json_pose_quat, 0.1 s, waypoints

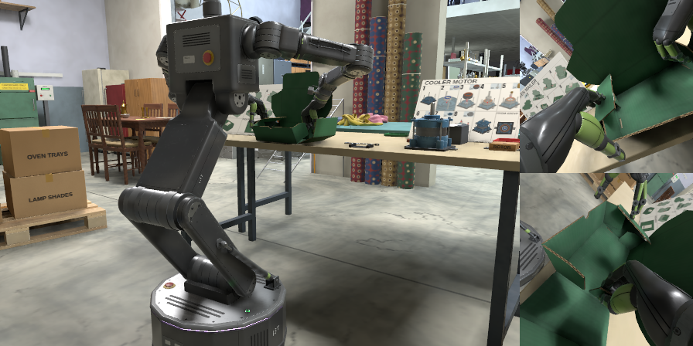R 477 -161 828, 4 -13 -99, 20 97 -12, 0, tips 16 39 123, 23 52 124, 3 50 123, -12 51 120, -23 48 108. L 422 75 870, 26 -3 -97, -96 8 -26, 96, tips 15 12 123, 21 -108 123, 4 -107 125, -13 -107 122, -28 -104 102. Base. Camera -1125 -916 968, 83 53 -18, 54 -84 -1
{"right": {"position": [0.477, -0.161, 0.828], "rotation": [0.028, 0.097, 0.993, -0.063], "gripper": 0.000, "thumb": [0.016, 0.039, 0.123], "index": [0.023, 0.052, 0.124], "middle": [0.003, 0.050, 0.123], "ring": [-0.012, 0.051, 0.120], "little": [-0.023, 0.048, 0.108]}, "left": {"position": [0.422, 0.075, 0.870], "rotation": [0.087, -0.671, 0.730, -0.099], "gripper": 0.096, "thumb": [0.015, 0.012, 0.123], "index": [0.021, -0.108, 0.123], "middle": [0.004, -0.107, 0.125], "ring": [-0.013, -0.107, 0.122], "little": [-0.028, -0.104, 0.102]}, "base": [0.000, 0.000, 0.000]}

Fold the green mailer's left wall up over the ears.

{"right": {"position": [0.474, -0.165, 0.815], "rotation": [0.012, 0.099, 0.993, -0.068], "thumb": [0.020, 0.072, 0.107], "index": [0.020, 0.036, 0.116], "middle": [0.004, 0.043, 0.120], "ring": [-0.012, 0.050, 0.120], "little": [-0.027, 0.049, 0.108]}, "left": {"position": [0.423, 0.076, 0.865], "rotation": [0.102, -0.667, 0.730, -0.113], "index": [0.021, -0.105, 0.124], "middle": [0.004, -0.106, 0.126], "little": [-0.028, -0.103, 0.103]}, "base": [0.000, 0.000, 0.001]}
